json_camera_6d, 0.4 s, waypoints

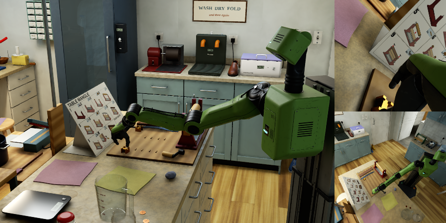R -222 159 1991, 14 82 55, -89 -14 44, 27, tips 15 18 124, 15 76 125, 6 43 74, -10 40 66. Base. Camera 889, -1 -94 -34
{"arm": {"position": [-0.222, 0.159, 1.991], "rotation": [-0.440, 0.552, -0.709, -0.886, -0.141, 0.441], "gripper": 0.027, "thumb": [0.015, 0.018, 0.124], "index": [0.015, 0.076, 0.125], "middle": [0.006, 0.043, 0.074], "ring": [-0.010, 0.040, 0.066]}, "base": [0.000, 0.000, 0.000]}

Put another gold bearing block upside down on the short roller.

{"arm": {"position": [-0.216, 0.196, 2.017], "rotation": [-0.451, 0.548, -0.705, -0.882, -0.151, 0.446], "gripper": 0.027, "thumb": [0.015, 0.018, 0.124], "index": [0.015, 0.076, 0.125], "middle": [0.007, 0.043, 0.074], "ring": [-0.010, 0.040, 0.066]}, "base": [0.000, 0.000, 0.000]}
